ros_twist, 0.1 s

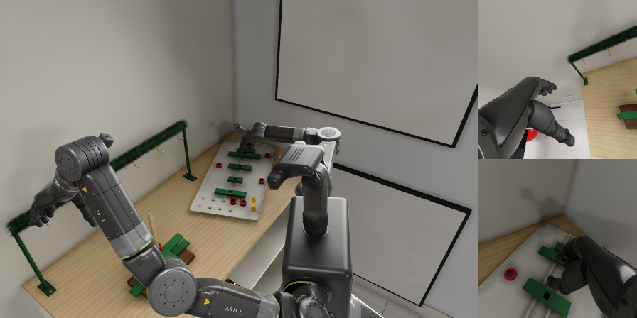R 397 -711 89, 42 6 -90, 13 -99 -1, 21, tips 15 21 124, 15 72 126, 7 43 74, -10 40 66, -21 39 60. L 594 201 479, 0 0 -100, -100 0 0, 96, tips 15 12 123, 21 -106 124, 4 -106 125, -13 -107 122, -28 -104 102. Base. Camera 90 654 1031, 18 -79 -58, -98 -21 -2

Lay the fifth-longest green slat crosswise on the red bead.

right_twist: {linear: {x: -0.025, y: -0.111, z: -0.079}, angular: {x: -0.02, y: -0.03, z: -0.29}}
right_gripper: {position: 0.021}
right_thumb: {thumb_x: 0.000, thumb_y: 0.000, thumb_z: 0.000}
right_index: {index_x: 0.000, index_y: 0.000, index_z: 0.000}
right_middle: {middle_x: 0.000, middle_y: 0.000, middle_z: 0.000}
right_ring: {ring_x: 0.000, ring_y: 0.000, ring_z: 0.000}
right_little: {little_x: 0.000, little_y: 0.000, little_z: 0.000}
left_twist: {linear: {x: 0.000, y: 0.000, z: 0.000}, angular: {x: 0.00, y: 0.00, z: 0.00}}
left_gripper: {position: 0.096}
left_thumb: {thumb_x: 0.000, thumb_y: 0.000, thumb_z: 0.000}
left_index: {index_x: 0.000, index_y: 0.000, index_z: 0.000}
left_middle: {middle_x: 0.000, middle_y: 0.000, middle_z: 0.000}
left_ring: {ring_x: 0.000, ring_y: 0.000, ring_z: 0.000}
left_little: {little_x: 0.000, little_y: 0.000, little_z: 0.000}
cmd_vel: {linear: {x: 0.000, y: 0.000}, angular: {z: 0.00}}
